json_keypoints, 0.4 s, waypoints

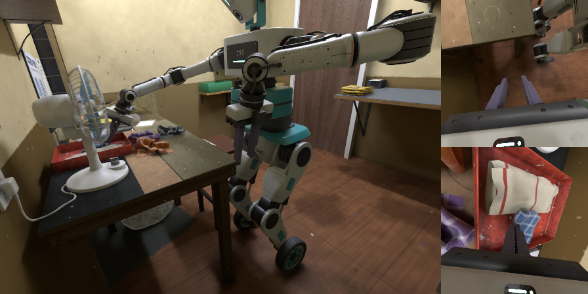R 688 -427 787, 56 -1 -83, 83 -1 56, 3. L 352 277 861, 0 -21 -98, -100 0 0, 40. Base. Camera 714 744 1134, -47 -79 -38, -84 53 -6
{"right": {"points": [621.0, -425.8, 885.8, 678.9, -426.5, 780.0, 698.1, -426.7, 793.1]}, "left": {"points": [352.3, 301.3, 978.3, 321.9, 276.6, 861.0, 382.3, 276.8, 860.8]}, "base": [0.0, 0.0, 0.000]}

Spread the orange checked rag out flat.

{"right": {"points": [611.9, -424.2, 886.5, 669.3, -424.9, 780.4, 688.8, -425.0, 793.6]}, "base": [-0.2, 0.0, 0.000]}
